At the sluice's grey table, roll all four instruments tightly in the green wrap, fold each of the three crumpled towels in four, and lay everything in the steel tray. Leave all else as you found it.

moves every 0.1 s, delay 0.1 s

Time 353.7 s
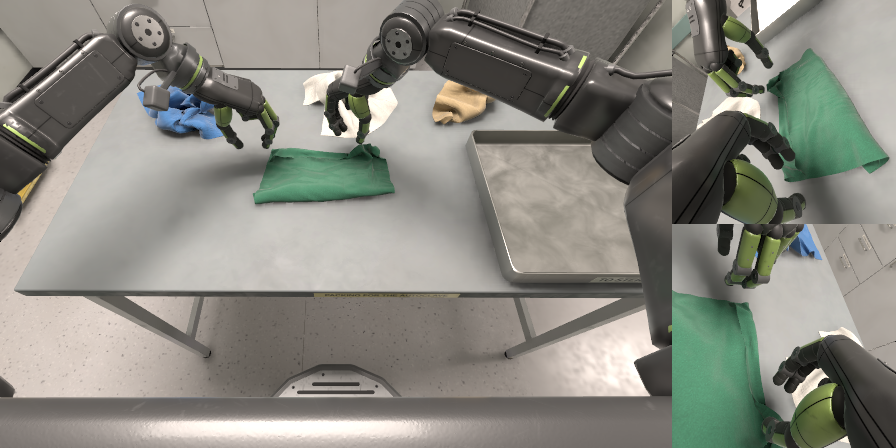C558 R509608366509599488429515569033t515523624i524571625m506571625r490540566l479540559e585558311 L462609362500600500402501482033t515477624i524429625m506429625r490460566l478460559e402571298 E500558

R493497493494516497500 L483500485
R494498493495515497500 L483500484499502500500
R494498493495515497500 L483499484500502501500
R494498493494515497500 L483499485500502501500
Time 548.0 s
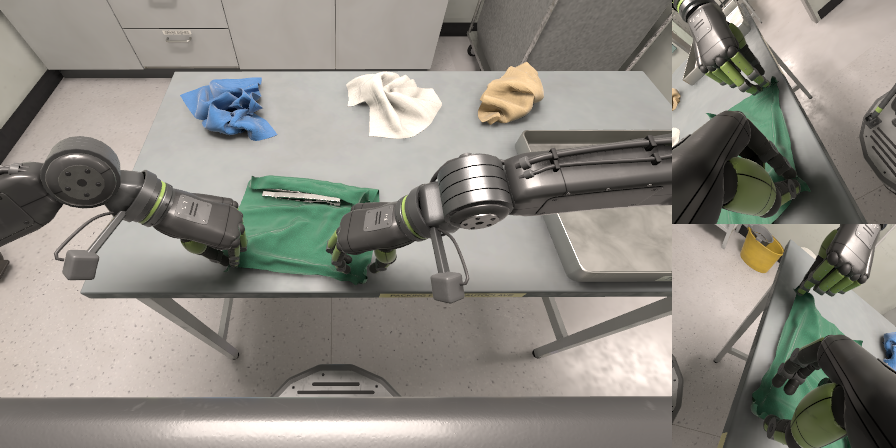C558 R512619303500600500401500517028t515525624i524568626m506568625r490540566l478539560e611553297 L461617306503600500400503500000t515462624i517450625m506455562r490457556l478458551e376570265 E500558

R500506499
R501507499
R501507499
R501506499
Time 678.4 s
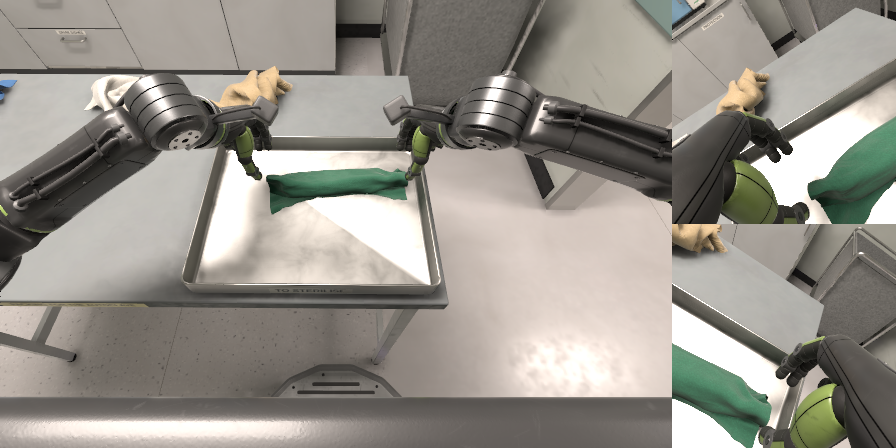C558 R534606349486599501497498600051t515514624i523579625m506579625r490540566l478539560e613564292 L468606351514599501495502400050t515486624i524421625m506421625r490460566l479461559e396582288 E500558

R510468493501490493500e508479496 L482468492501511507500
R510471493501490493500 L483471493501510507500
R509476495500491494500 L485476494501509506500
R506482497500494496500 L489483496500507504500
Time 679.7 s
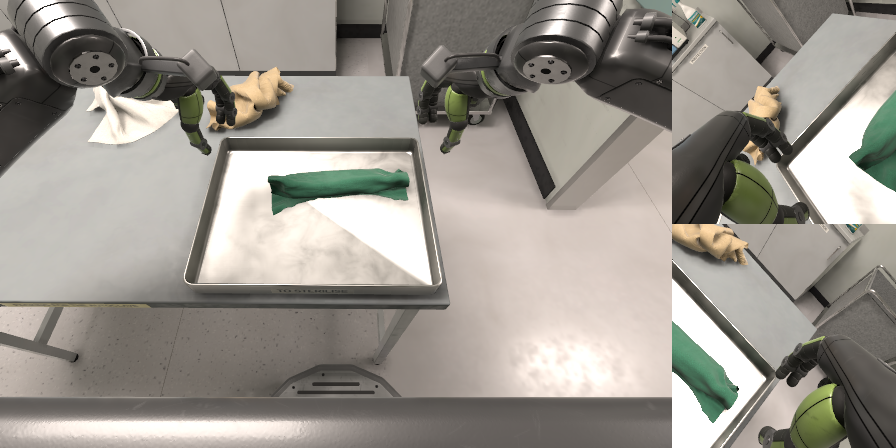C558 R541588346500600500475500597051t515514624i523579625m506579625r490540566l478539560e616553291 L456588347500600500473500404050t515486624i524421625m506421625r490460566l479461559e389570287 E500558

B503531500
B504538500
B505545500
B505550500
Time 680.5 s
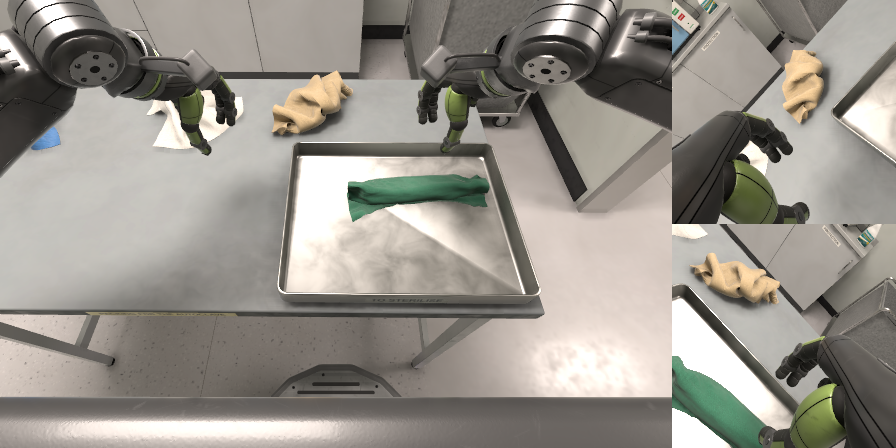C558 R541588346500600500475500597051t515514624i523579625m506579625r490540566l478539560e619553290 L456588347500600500473500404050t515486624i524421625m506421625r490460566l479461559e392570287 E500558

B507566500
B507566500
B506565500
B506564500
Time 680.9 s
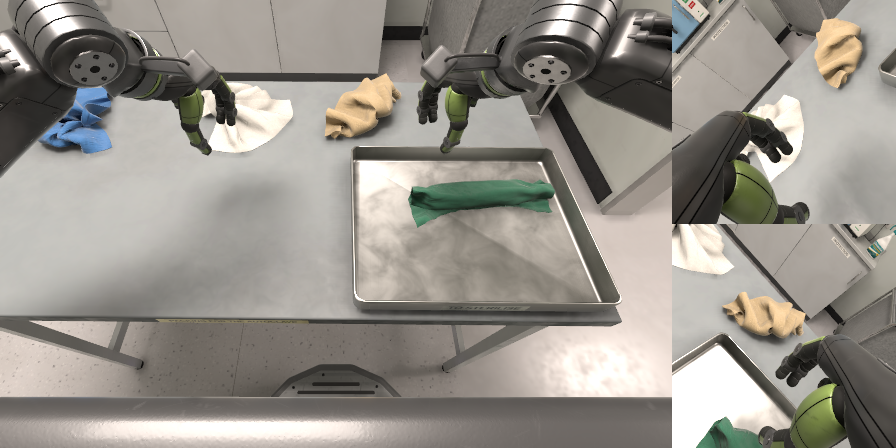C558 R541588346500600500475501597051t515514624i523579625m506579625r490540566l478539560e620553290 L456588347500600500473500404050t515486624i524421625m506421625r490460566l479461559e393570287 E500558

B506561500
B506557500
B506552501
B505548501
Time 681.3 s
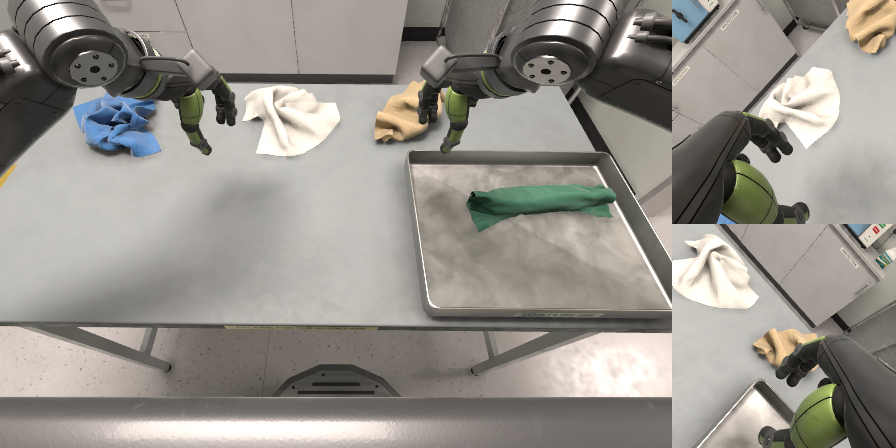C558 R541588346501600500475501597051t515514624i523579625m506579625r490540566l478539560e620553290 L456588347500600500473500404050t515486624i524421625m506421625r490460566l479461559e393570287 E500558

B504542500
B503535500
B503528500
B502521500
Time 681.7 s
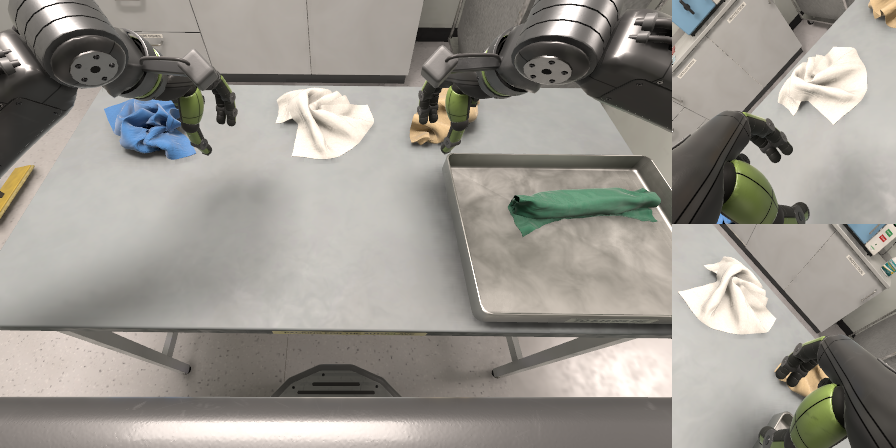C558 R541588346501600500475501597051t515514624i523579625m506579625r490540566l479539560e619553290 L457588347500600500473500404050t515486624i524421625m506421625r490460566l479461559e392570287 E500558

B501513500
hold
hold
hold
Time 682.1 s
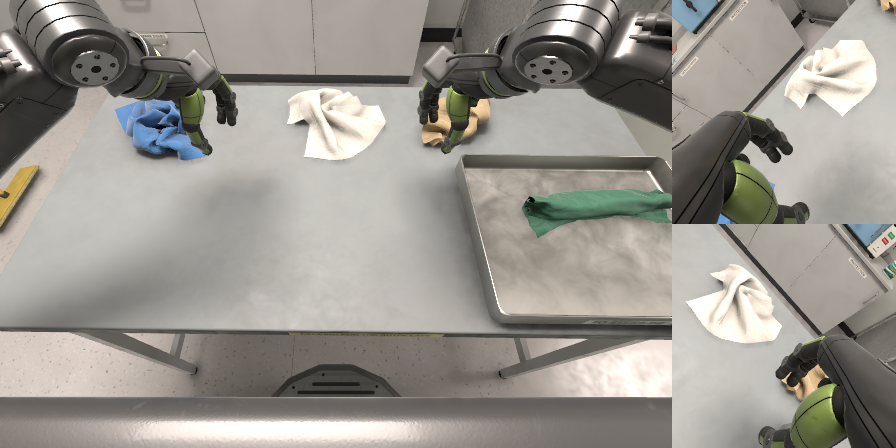C558 R542588346500600500475501597051t515514624i523579625m506579625r490540566l479539560e618553290 L457588347500600500473500404050t515486624i524421625m506421625r490460566l479461559e390570287 E500558

L503501502t500490500i500510500m500510500 B500500500
L505503505500499500500t501492499i499504500m500503499r500500499
L511507510500498500500t500497500i500503500m500503500r499500500
L518509514501498500500t500497500i500504500m500504500
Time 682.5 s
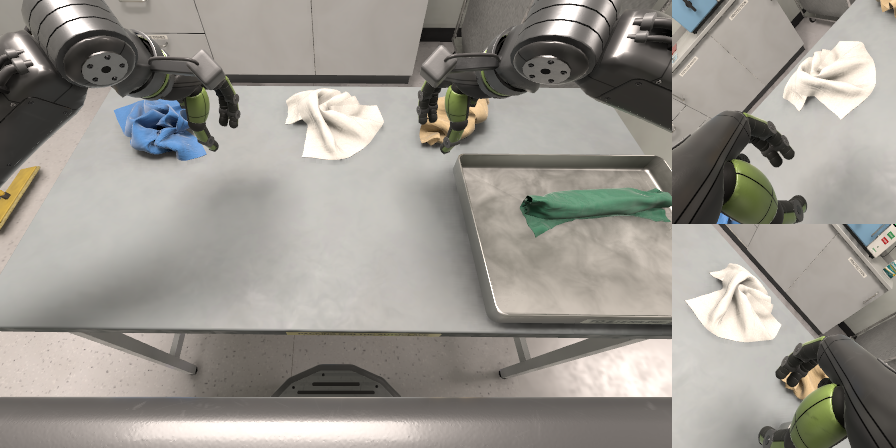C558 R541588346500600500475501597051t515514624i523579625m506579625r490540566l479539560e617553291 L458589348500600500474500403037t515479624i524427625m506426625r490460566l479461559e391571288 E500558

L524511518501498500500i500504501m500503501
L527513521501497500500i500504500m500504500
L527514522501497500500t500493499i499503499m500503499r501500500
L527514522501497500500t501481495i499509497m500509497r501500497l500499498
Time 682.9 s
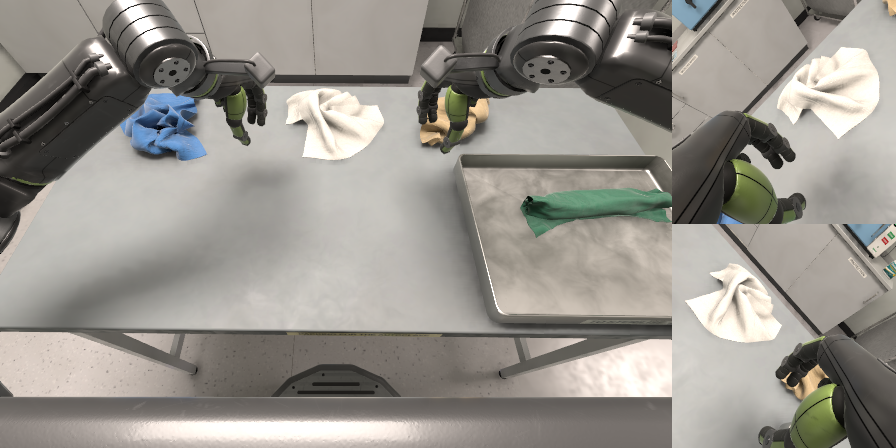C558 R541588346500600500475501597051t515514624i523579625m506579625r490540566l479539560e616553291 L467594356500600500477500403033t515477624i524430626m506429625r490460566l479461559e400574296 E500558

L527514522501497500500t500497500i500502500m500502500r501500500l501500500
L527515522502497500500t501492498i500504499m500504499r500500498l500500499
L525515521502497500500t499510503i501495502m500496502r500500502l500500501
L523516519501497500500l500500501
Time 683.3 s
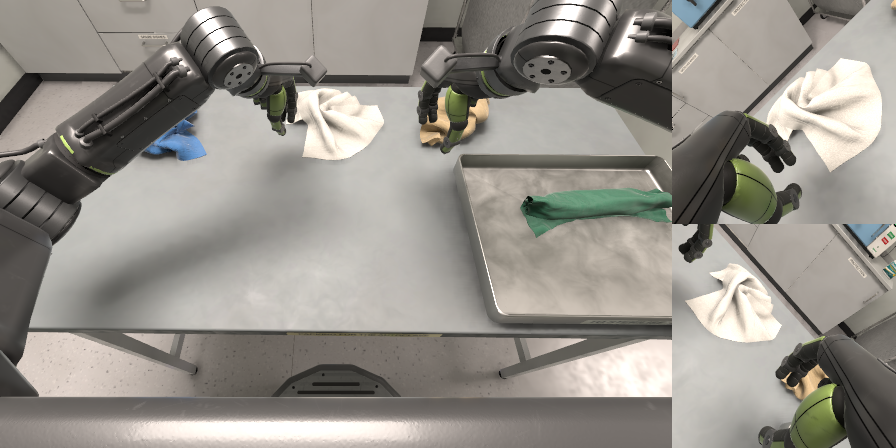C558 R541588346500600500475501597051t515514624i523579625m506579625r490540566l478539560e616553290 L480602367500600502482502402017t516467622i523435624m506434624r491460565l479461558e412577303 E500558

L518516516
L513517512501499499500
L509518510
L506518508
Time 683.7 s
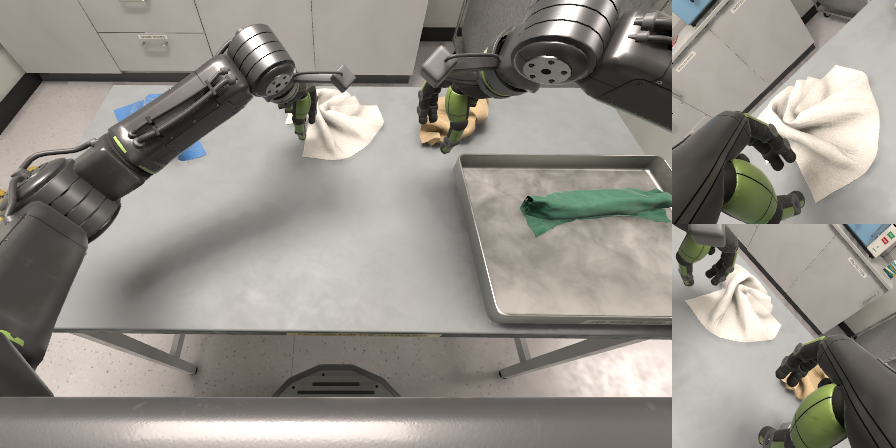C558 R541588346500600500475500597051t515514624i523579625m506579625r490540566l479539560e616553290 L488610374500600502485502401029t515475625i524431626m506431625r491460566l479461560e422580306 E500558

L504516506
L503514505
L502509503
L501505501
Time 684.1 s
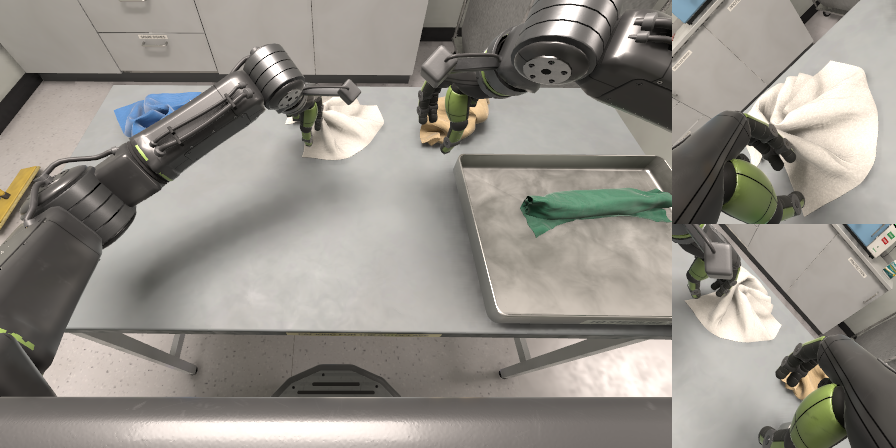C558 R541588346500600500475500597051t515514624i523579625m506579625r490540566l478539560e616553290 L490617377500600502485502401029t515475625i524431626m506431625r491460566l479461560e425583306 E500558

L500502500
hold
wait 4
L498498499
hold
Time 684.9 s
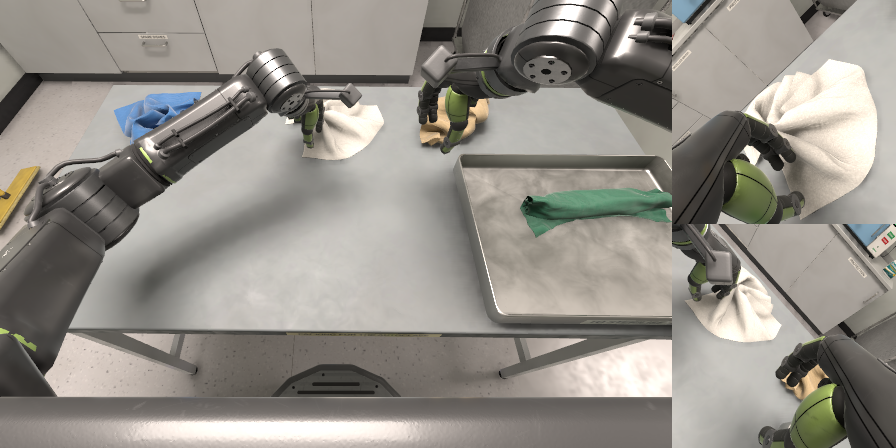C558 R541588346500600500475500597051t515514624i523579625m506579625r490540566l478539560e616553290 L490618378500600503485503401029t515475625i524431626m506431625r491460566l479461560e426583306 E500558

L498499499
L499499499e499496502
hold
L499499499
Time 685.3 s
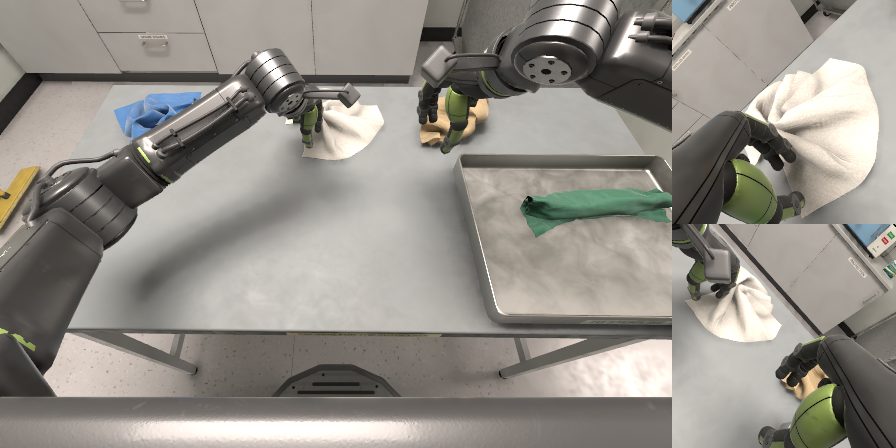C558 R541588346500600500475500597051t515514624i523579625m506579625r490540566l479539560e616553290 L490618378500600503485503401029t515475625i524431626m506431625r491460566l479461560e425583306 E500558

L499503499
L498507500
L498509500
L498509500
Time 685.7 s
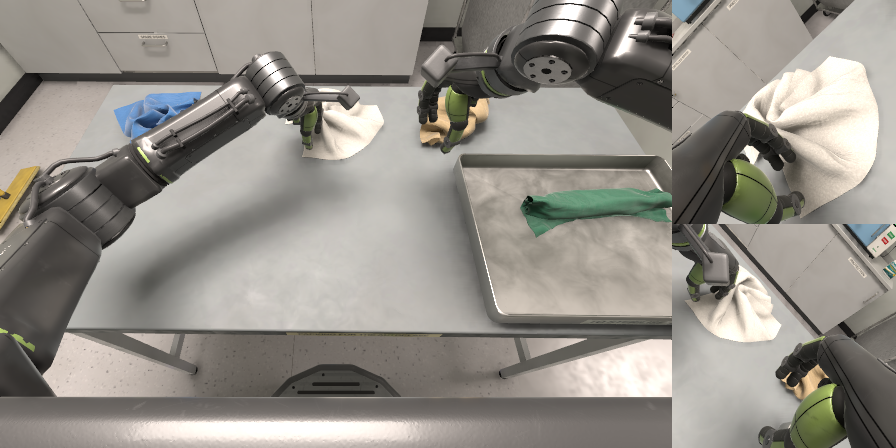C558 R541588346500600500475500597051t515514624i523579625m506579625r490540566l479539560e616553290 L489620378500600503485503401029t515475625i524431626m506431625r491460566l479461560e425583306 E500558

L498508500
L499505499
L499504499
L500503499
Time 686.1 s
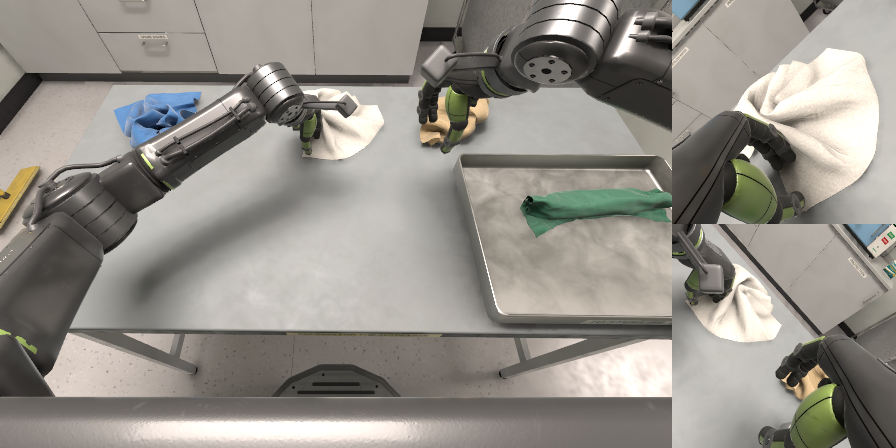C558 R541588346500600500475500597051t515514624i523579625m506579625r490540566l478539560e616553290 L489623378500600503485503401029t515475625i524431626m506431625r491460566l479461560e425585305 E500558

hold
L499502499
Lt501501500
hold
Lt501494500i500506500m500505500
Lt501495500
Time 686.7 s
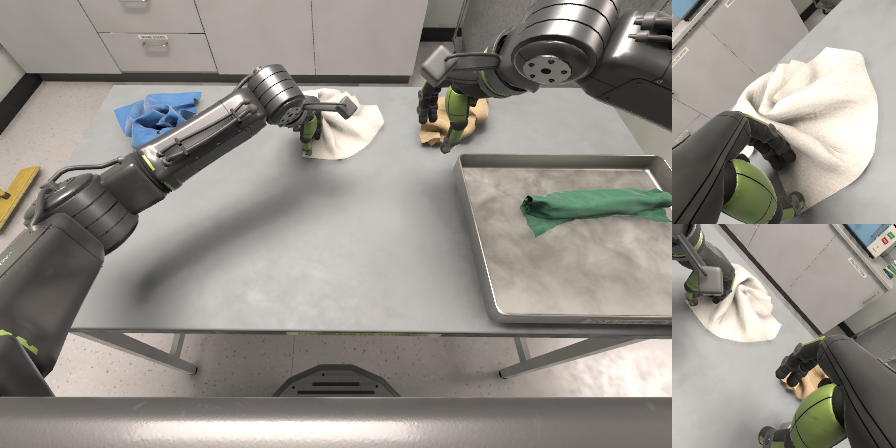C558 R541588346500600500475500597051t515514624i523579625m506579625r490540566l478539560e616553291 L489624378500600503485503401029t514476624i524431626m506431625r491460566l479461560e425585305 E500558

Lt501495500i500506500m500505500
Lt500495500i500507500m500505500
Li500506500m500505500
Lt500495500i500507500m500505500
